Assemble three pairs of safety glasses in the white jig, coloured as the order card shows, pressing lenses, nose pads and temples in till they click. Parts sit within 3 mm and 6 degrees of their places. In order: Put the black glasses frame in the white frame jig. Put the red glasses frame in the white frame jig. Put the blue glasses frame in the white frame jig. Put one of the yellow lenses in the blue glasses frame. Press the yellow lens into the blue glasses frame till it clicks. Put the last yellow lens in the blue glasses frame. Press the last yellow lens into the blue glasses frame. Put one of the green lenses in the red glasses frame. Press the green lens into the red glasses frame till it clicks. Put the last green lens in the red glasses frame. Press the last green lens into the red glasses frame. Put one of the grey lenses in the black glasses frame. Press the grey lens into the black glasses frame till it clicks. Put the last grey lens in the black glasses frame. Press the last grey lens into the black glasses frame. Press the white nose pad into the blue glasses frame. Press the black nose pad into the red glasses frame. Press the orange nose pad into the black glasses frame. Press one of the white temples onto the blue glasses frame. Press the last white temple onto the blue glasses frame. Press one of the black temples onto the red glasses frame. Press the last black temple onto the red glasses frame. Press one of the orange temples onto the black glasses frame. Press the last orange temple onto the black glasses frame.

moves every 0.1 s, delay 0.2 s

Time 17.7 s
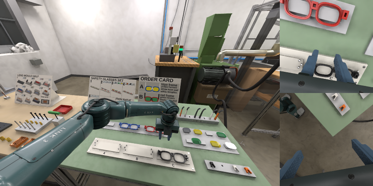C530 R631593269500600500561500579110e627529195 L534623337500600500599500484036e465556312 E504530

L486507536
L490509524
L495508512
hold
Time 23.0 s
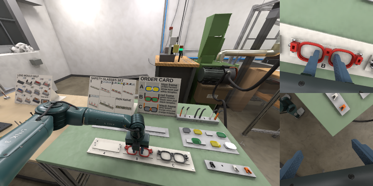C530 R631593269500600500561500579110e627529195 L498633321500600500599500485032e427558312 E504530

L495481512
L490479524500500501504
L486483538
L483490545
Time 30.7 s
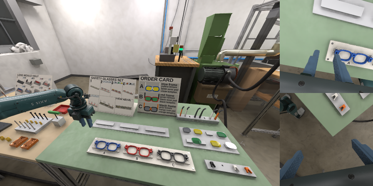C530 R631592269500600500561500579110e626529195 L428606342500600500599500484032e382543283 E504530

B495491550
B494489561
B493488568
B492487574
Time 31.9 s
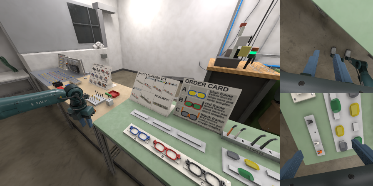C530 R631592269500600500561500579110e627529195 L428606342500600500599500484032e382543283 E504530

hold
hold
hold
E498501
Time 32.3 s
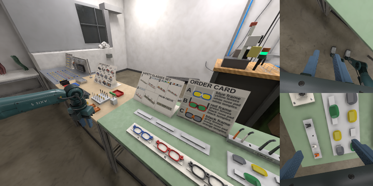C530 R631592269500600500561500579110e626529195 L428606342500600500599500484032e382543283 E504530

E482505
E453513
E418522
E390530
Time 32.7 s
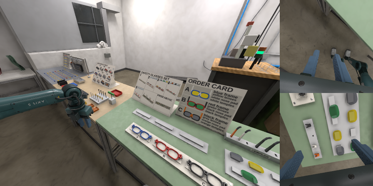C530 R630592273500600500558500581110e628529199 L424606339500600500599500488032e380543279 E502530

E376534
E380533
E402527
E437518
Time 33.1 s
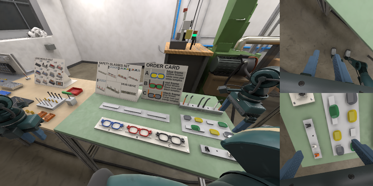C537 R598589325500600500518500598110e628526257 L384603296500600500595500531032e370540223 E477537

hold
hold
hold
hold
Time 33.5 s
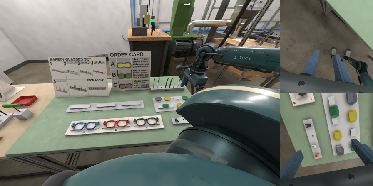C542 R568588348500600500491500600110e616524291 L370602262500600500583500556032e377539188 E461542

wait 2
R495509509
R489518519500500500460
R484528529500500500460
R482532534500500500460
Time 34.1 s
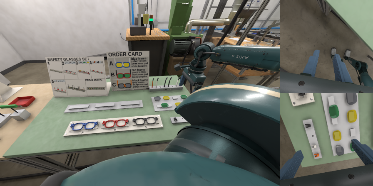C542 R567589350500600500490500599110e615525294 L370602261500600501582500557032e377539187 E460542

R480535536500499500460
R480535536500499500462
R480537536
R482536534
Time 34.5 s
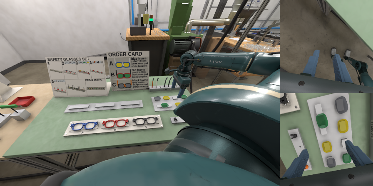C542 R560602363500600499489501599079e609531309 L370602261500600500582500557032e377539187 E460542

R486531526
R491524517
R495514508
hold
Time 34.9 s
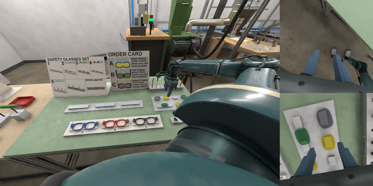C542 R553617377500600499489501599050e600541323 L370602261500600500582500557032e377539187 E460542

hold
hold
hold
R504507498501501500500
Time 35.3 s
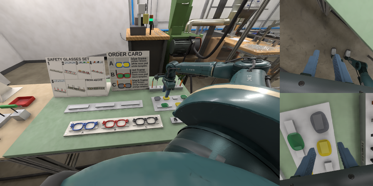C542 R551620379500600499489501599050e598543325 L370602261500600500582500557032e377539187 E460542

R508514496501502500500
R509517495500503500500
R508515496500503500500
R505511498
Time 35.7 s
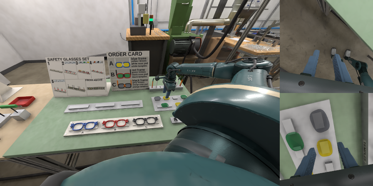C542 R553623378500600500490500599050e598543324 L370602261500600500582500557032e377539187 E460542

R502507499
R500504500
hold
hold
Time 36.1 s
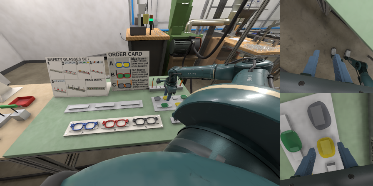C542 R555628377500600501492499600050e599543324 L370602261500600500582500557032e377539187 E460542

R500500500500500500482
hold
hold
hold
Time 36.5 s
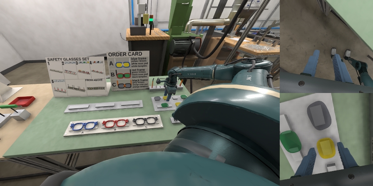C542 R555628377500600501492499600045e599543324 L370602261500600500582500557032e377539187 E460542

hold
R500500500500500500493
hold
R500500500500500500504
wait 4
R500496500
R498490499
R487483494
R473480488
